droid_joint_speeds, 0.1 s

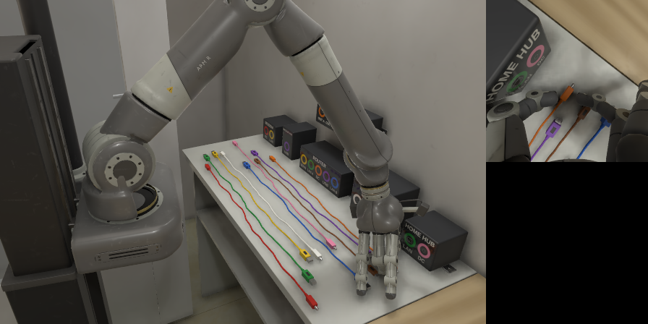R joints -11 40 -19 109 -15 22 137, 630 -120 13, 21 -28 -94, -72 -69 5, 29, tips 0 -27 158, 30 124 157, 0 25 160, -30 124 157. Torso joints 703. Camera 123 -699 648, 22 85 -47, 97 -25 0

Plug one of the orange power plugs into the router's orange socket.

[-0.01, 0.03, 0.00, -0.01, 0.01, -0.03, 0.02, 0.81, 0.000, 0.000, 0.000, 0.000, 0.000, 0.000, 0.000, 0.000, 0.000, 0.000, 0.000, 0.000, 0.000]
